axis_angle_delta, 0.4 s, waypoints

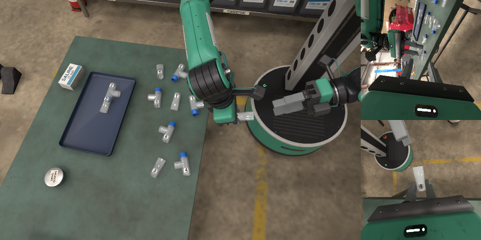R 520 -453 119, -9 43 -90, 99 14 -4, 23. L 490 -348 152, 29 -89 -34, -10 33 -94, 41. Camera 831 -527 732, -40 -12 -91, -19 98 -4

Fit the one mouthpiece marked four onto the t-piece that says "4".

right position: -0.4 3.0 0.7; rotation: 0.33 -0.17 0.93 10.4; gripper: 0.0
left position: 0.0 0.0 0.0; rotation: -0.66 0.14 0.73 0.1
